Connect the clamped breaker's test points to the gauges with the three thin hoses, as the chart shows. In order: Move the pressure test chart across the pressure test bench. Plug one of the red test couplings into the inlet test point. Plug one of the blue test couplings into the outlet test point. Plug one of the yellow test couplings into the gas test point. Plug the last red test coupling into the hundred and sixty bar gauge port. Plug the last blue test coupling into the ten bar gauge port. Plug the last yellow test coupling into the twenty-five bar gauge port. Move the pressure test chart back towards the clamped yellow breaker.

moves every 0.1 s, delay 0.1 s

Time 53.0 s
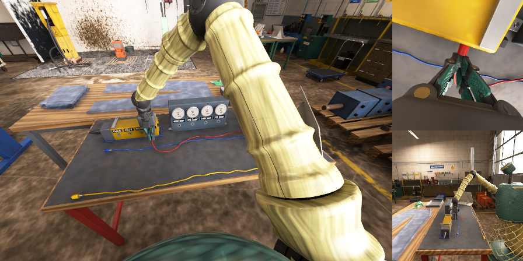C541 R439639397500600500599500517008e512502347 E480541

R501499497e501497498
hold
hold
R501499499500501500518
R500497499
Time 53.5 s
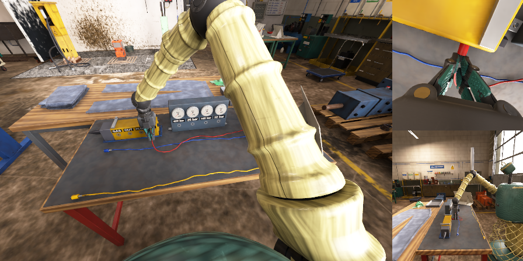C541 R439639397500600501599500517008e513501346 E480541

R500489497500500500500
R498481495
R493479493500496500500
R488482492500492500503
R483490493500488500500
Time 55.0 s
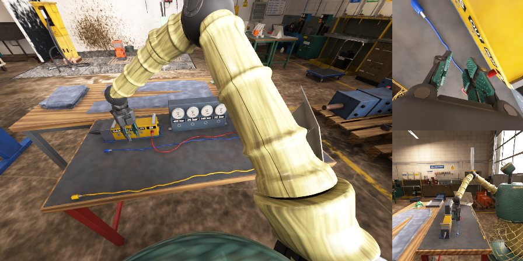C541 R415630388498600502566500575036e508505347 E480541

R479501494501483501504
R480502495500483501500e495515508
R480503495500482501500
R481504495500482501500
R481506494500483501503
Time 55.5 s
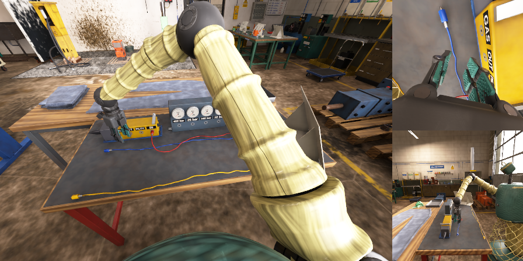C541 R404631385497600501537500593040e504512350 E480541

R481507494501483501500
R481508494500483500500
R482509495500483500500
R483510495500483501503e492518506
R484510495500484501500e494518506
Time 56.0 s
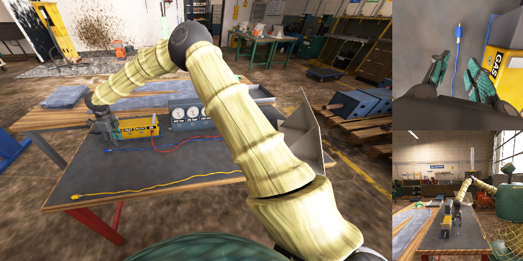C541 R394635383496600500505500600045e499520352 E480541

R487509496500486501500e493515504
R492505498e496508502
R497501499501498501500e500502501
hold
R501500500500500500500
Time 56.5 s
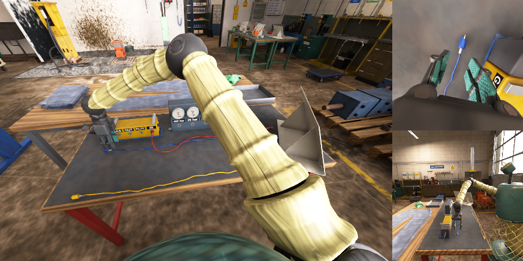C541 R389638381495600500488500599046e496527354 E480541

hold
R500501500500500500486
R499507500500499500500
R498516500500499500477
R497522501500499500500
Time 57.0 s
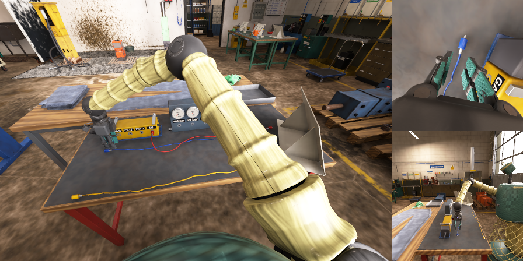C541 R389639382495600499488500599033e495527354 E480541

R497522501500499500500
R498517500500499500500
R499512500
R500509500
R500506500
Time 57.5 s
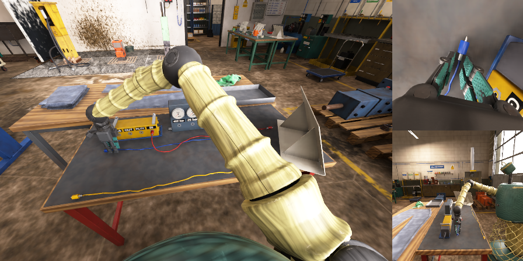C541 R388650382495600499486500599023e492534355 E480541

R500503499
hold
hold
R500501499500500500490
R500500499500500500490
R500500500500500501481
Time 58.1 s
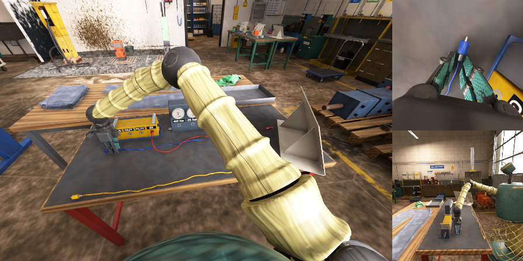C541 R388650382495600499486500599019e492534355 E480541

R500497500
R501487500500500500500
R502477500e508488499
R506473498e512485500
R510476497500502500500
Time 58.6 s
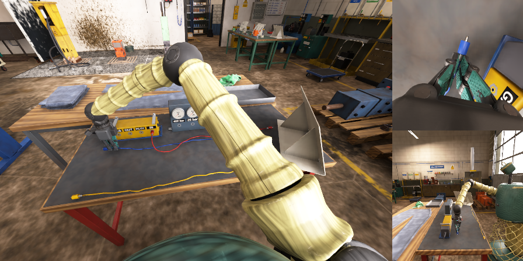C541 R388645382495600499486500599007e494531355 E480541

R511482496500508500500
R510489495499515500500
R510493495499518500500
R511495496500518500500
R512496495500518500500
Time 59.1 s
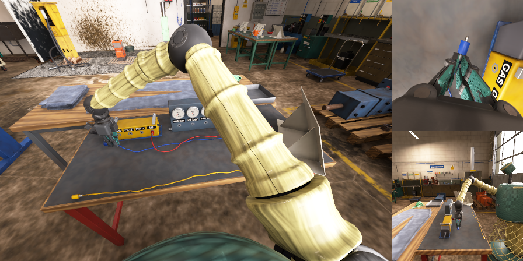C541 R394637380494600500505500600007e499521352 E480541

R512497495500518500500e504486494
R512498495500518500500
R512499495499518499500
R512499494499518499500
R512498494500518500500
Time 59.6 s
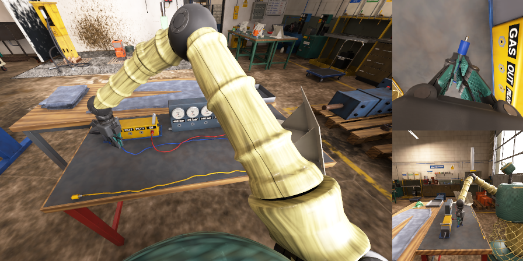C541 R400635377495600502539501592007e500512348 E480541

R512498495500518500500
R512498496500518500500
R513500496500518500500
R513500498500518500500e500487490
R512501500500518500500e499490491
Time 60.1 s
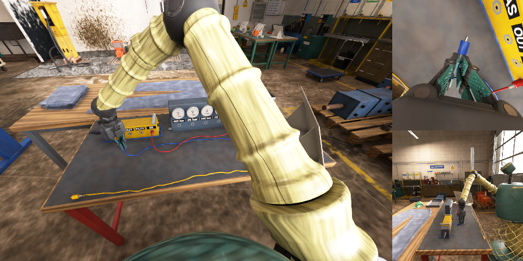C541 R406635374495600503566501575007e499503341 E480541

R511502504500518500500e497492491
R508505506500518500500e494496493
R505506510501518500500e492499494
R502506511500518500500
R500505511500518500500
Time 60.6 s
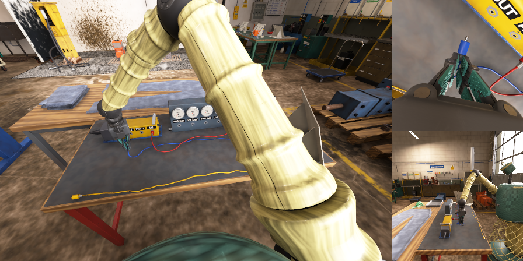C541 R412636376496600505588501548007e497500337 E480541

R499505511500518500500
R499505511501516500500
R499503506501510500500
hold
hold
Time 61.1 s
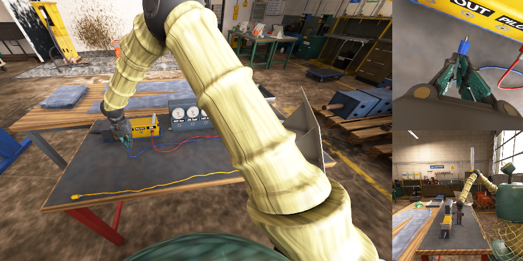C541 R412639382499600506599500517007e492502335 E480541

hold
R496501504
R492502509502500500500
R491502510
R492501509502500500500
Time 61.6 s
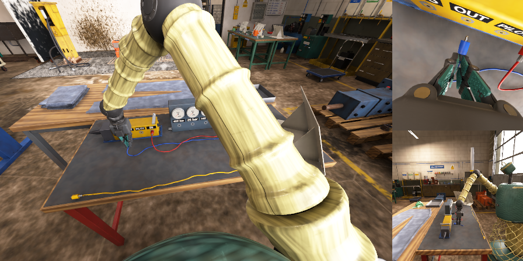C541 R410640384498600508599500516007e490503335 E480541

R495500509
R498500509
R499500509
R499500509
hold
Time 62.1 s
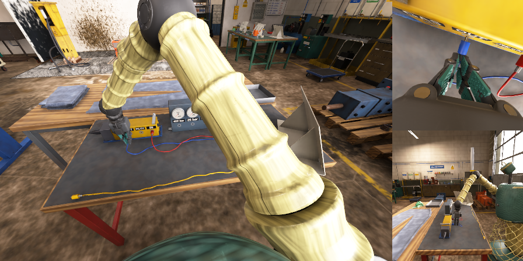C541 R408640389499600509599500516007e488506336 E480541

hold
hold
R499499504
R499499506
R498499510
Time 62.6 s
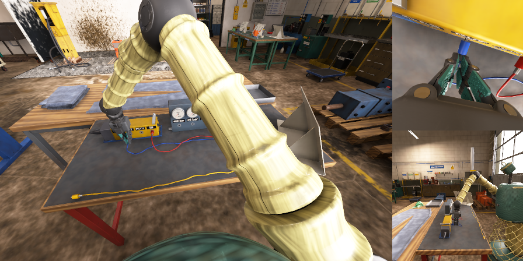C541 R407640390499600509599500516007e488507337 E480541

R498499512e502505506
R498499512
hold
hold
R499500505
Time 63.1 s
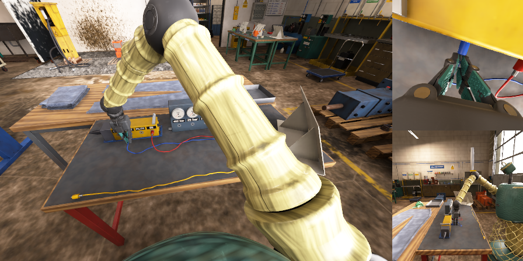C541 R407640392499600507599500516007e489508339 E480541

R499500502
R500500499
R500499497
hold
hold
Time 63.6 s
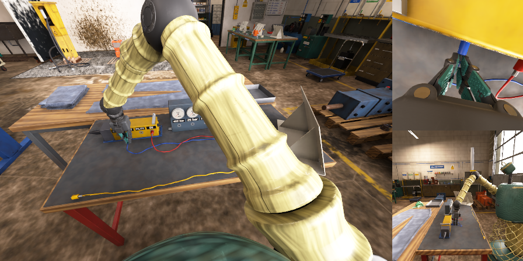C541 R407640391498600509599500516007e489507337 E480541

R500499499501500500519
R500497499
R501489496
R501481491500499500500
R499478483500495500500
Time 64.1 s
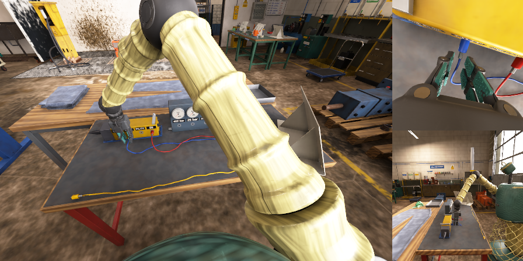C541 R407637390498600510599500517027e489505336 E480541

R496481476500491500500
R493490473499486499500
R492496472499483499504e506496500
R492499472499482500500
R492499471499482500505
